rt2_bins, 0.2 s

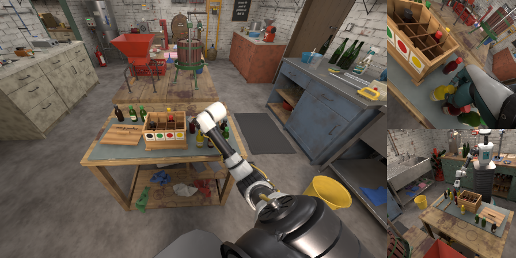R 519 -415 131, 0 0 -100, 96 -27 0, 9, tips 15 29 124, 15 62 125, 6 44 69, -10 40 61, -21 39 55. Base. Head -35 40. Camera 76 -53 664, 61 -43 -67, -57 -82 2

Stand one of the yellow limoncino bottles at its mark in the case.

0 128 128 138 128 128 130 255 128 128 128 128 128 128 128 128 127 128 128 127 128 128 128 128 128 128 128 128
